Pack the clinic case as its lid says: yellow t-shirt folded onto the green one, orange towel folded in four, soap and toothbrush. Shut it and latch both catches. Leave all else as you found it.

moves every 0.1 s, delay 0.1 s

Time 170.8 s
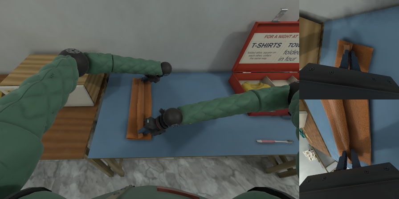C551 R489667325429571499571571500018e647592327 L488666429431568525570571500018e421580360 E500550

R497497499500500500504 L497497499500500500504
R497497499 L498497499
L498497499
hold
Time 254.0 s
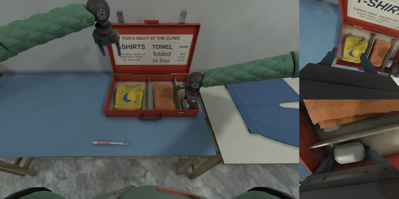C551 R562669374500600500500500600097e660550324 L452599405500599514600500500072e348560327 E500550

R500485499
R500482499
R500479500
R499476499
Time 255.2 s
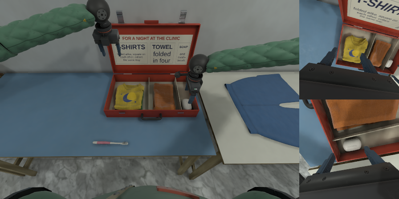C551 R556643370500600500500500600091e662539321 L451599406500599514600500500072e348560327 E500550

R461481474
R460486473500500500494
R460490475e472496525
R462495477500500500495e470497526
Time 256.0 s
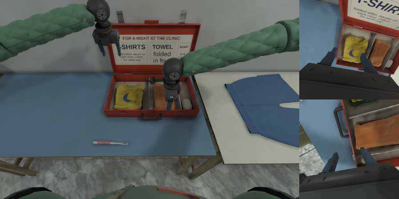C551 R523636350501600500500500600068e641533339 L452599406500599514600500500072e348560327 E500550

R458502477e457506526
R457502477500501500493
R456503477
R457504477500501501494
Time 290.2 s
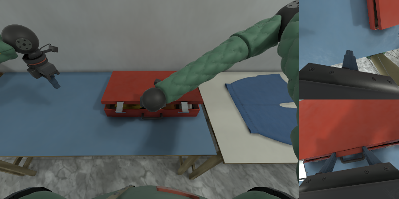C551 R506639354500582557600500500080e615540356 L397608353500600500587500450000e311556261 E500550

R501504499
R501505499
R501505499
R501504499
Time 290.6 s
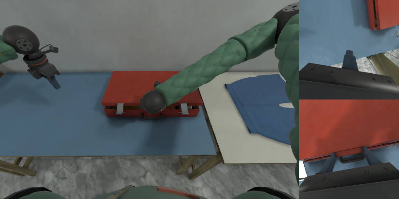C551 R506642354500582557600500500080e615542356 L397608353500600500587500450000e311556261 E500550

R501504499
R501504499
R501505499
R501505499
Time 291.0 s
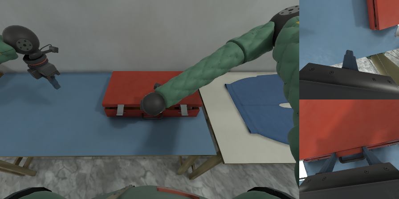C551 R506644353500582557600500500080e614544356 L397608353500600500587500450000e311556261 E500550

R501504499500500500500e495504501
R501504499e495503501
R501504499e496504501
R501504499500500500500e497505501
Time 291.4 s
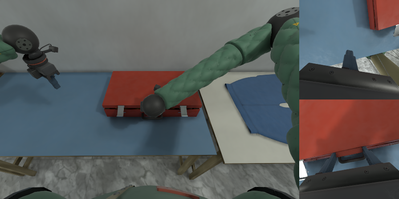C551 R506646353500582557600500500080e613545357 L397607353500600500587500450000e311555261 E500550

R501504499e497505501
R501505499e496505501
R501502500500500500500
R501501500
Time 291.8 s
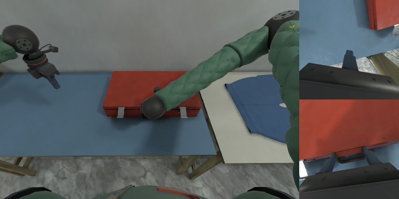C551 R506649353500582557600500500080e613547357 L397608353500600500587500450000e311556261 E500550

R501501500
R501501500
R501501500
R501501500
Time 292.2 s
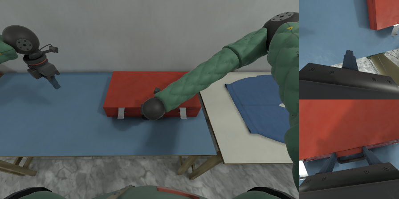C551 R506650353500582557600500500080e613548357 L397608353500600500587500450000e311556261 E500550

R501502500
R501503499
R501499499
hold
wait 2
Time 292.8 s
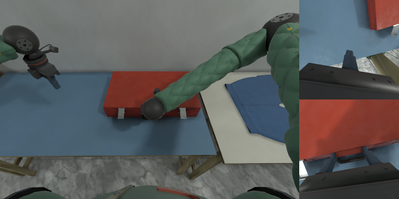C551 R506650353500582557600500500080e613549357 L397608353500600500587500450000e311556261 E500550

hold
hold
R501499500 L505499498501499500500
L511500498501498499500
L517501498502497499500
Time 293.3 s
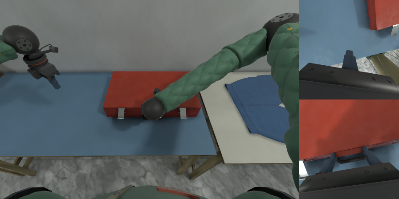C551 R506650353500582557600500500080e613549357 L398608353500600501587500451000e311556262 E500550

R501500500 L522502497503496498500
L528504496504495498500
L533505496504494497500
L537507496505493497500
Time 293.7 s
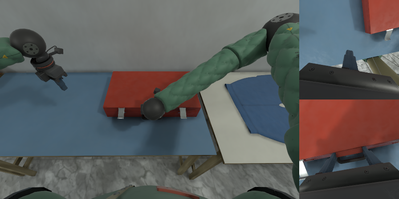C551 R506650353500582557600500500080e613549357 L408610352503600505590500457000e313558267 E500550

R501501500 L541509495505492497500
L543510495506492496500e510508527
L541511495506492496500
L539512494506492497500
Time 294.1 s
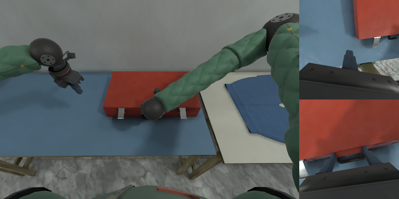C551 R506650353500582557600500500080e613549357 L426615351507599514595498468000e316561278 E500550

R501502500 L537513494506493497500
L535513495506493497500
L532514495505494497500
L530515494505494497500
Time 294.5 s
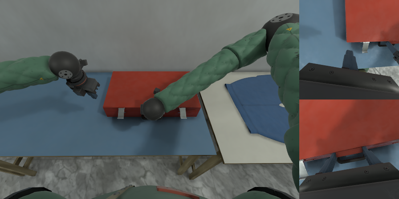C551 R506650353500582557600500500080e612549357 L441621349509597523598496478000e321568289 E500550

R501503499 L527516494505494498500e513514522
L524516495505495498500
L522517494505495497500
L522521493505495497500
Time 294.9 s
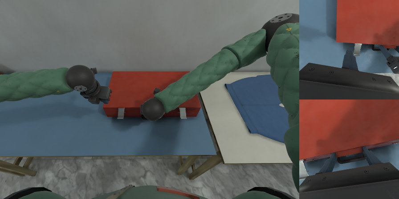C551 R506650353500582558600500500080e612549357 L451628347510595530599494485000e325573295 E500550

L521522494505495497500
L519523495505496497500
L517522495505497498500
L514521495504497498500
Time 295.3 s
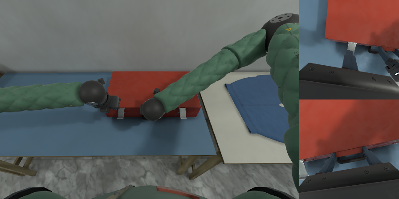C551 R506650353500582558600500500080e612549357 L460639344512591539599490492000e332585301 E500550

L510520496503498499500e506514504
L505517499
L502514501
L501511502
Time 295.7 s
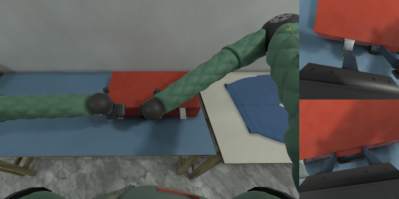C551 R506650353500582558600500500080e612549357 L464648344512590542599489495000e334590302 E500550

L501509502
L501507501
L500505501
L500504500
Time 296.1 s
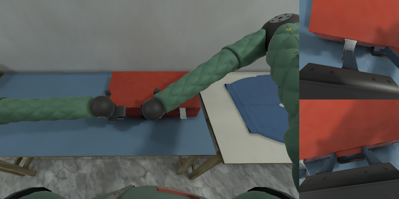C551 R506650353500582558600500500080e612549357 L464652345512590542599489494000e334592301 E500550

L501503500
L501503500
L501503501
L501503501
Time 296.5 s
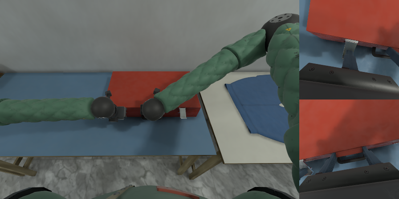C551 R506650353500582558600500500080e612549357 L464654345512590542599489494000e334593301 E500550

L501503501
L501503501
L501502501
L501501500
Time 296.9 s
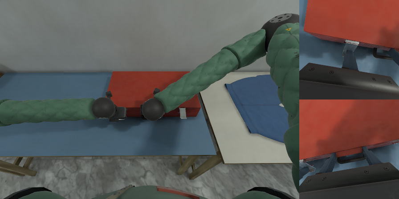C551 R506650353500582558600500500080e612549357 L464656346512590542599489494000e334594301 E500550

L501501500
hold
hold
L501499500
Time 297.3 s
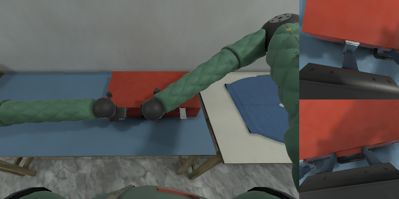C551 R506650353500582558600500500080e612549357 L464657347512590542599489494000e335594301 E500550

hold
hold
hold
L500500500500500499500
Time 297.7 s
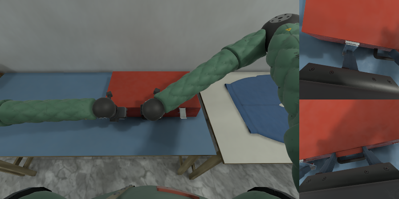C551 R506650353499582558600500500080e612549357 L464657347512590542599489494000e335594301 E500550

L500501501500499499500
L501502501
L501502502
L501502502
